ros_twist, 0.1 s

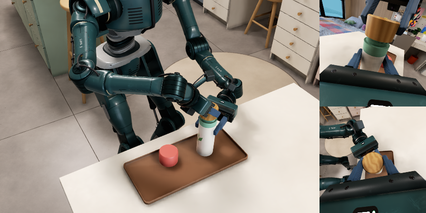R 591 -162 1026, 8 69 -72, 99 -11 0, 57. L 591 -161 942, 22 -97 -12, -97 -23 0, 57. Camera 1087 -843 1754, -55 52 -66, 69 72 -1

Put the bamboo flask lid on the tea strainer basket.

right_twist: {linear: {x: -0.003, y: 0.000, z: -0.024}, angular: {x: 0.00, y: 0.00, z: -0.35}}
right_gripper: {position: 0.052}
left_twist: {linear: {x: 0.000, y: 0.000, z: 0.000}, angular: {x: 0.00, y: 0.00, z: 0.00}}
left_gripper: {position: 0.047}
